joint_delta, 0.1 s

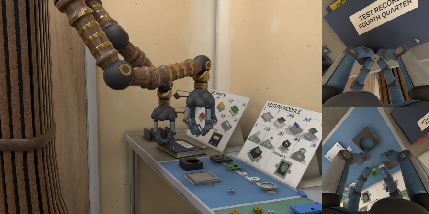R joints 24 30 -63 85 27 -98 17, 645 -49 159, -1 1 -100, 92 39 0, 40, tips 0 -30 179, 30 0 179, 0 29 178, -30 0 179. L joints -62 60 129 98 -50 -62 76, 500 209 50, -1 0 -100, 69 -73 -1, 18, tips 0 19 178, 19 0 178, 0 -18 178, -18 1 178. Torso joints 682. Base. Camera 419 -1686 525, 3 99 -16, 100 -3 0

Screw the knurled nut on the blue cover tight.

R500500500500500500500501t500500500i500500500m500500500r500500500 L451447465505542445307485t500490494i485499491m500515491r517499490 B500500500
